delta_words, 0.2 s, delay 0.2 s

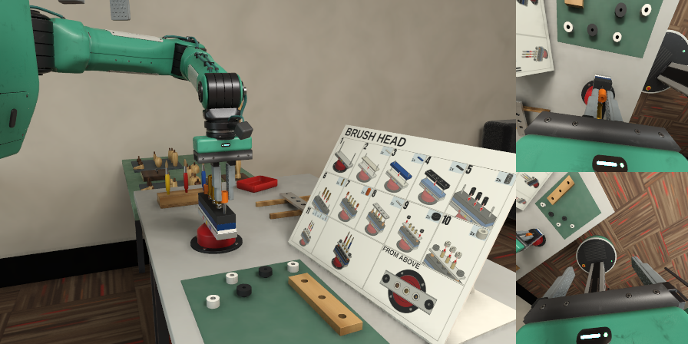R -161 -72 445, 0 100 0, -4 0 -100, 110. L -72 243 809, 0 100 0, -94 0 -35, 14. Base. Camera 381, 0 24 97, 100 1 0

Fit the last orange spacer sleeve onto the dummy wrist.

R away 1 L left 1 down 27 tipaway 0 close 14 B500500500
